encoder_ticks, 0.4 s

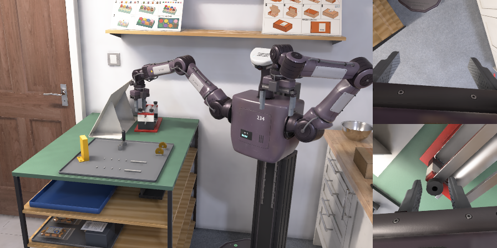R joints -4 131 -89 60 11 71 14, 94 -813 140, 0 0 -100, -100 6 0, 42. L joints 9 147 28 111 81 114 -63, 259 164 384, 0 0 -100, 0 100 0, 110. Torso joints 630. Base. Camera 1474 808 779, -70 -63 -33, -67 74 2
2005,3535,1030,2729,2169,2851,2208,42,2145,3718,2366,3312,2975,3348,1326,110,630,0,0,2048

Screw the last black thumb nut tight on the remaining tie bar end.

2004,3538,1031,2735,2169,2845,2208,4,2145,3718,2366,3312,2975,3348,1326,110,630,0,0,2048
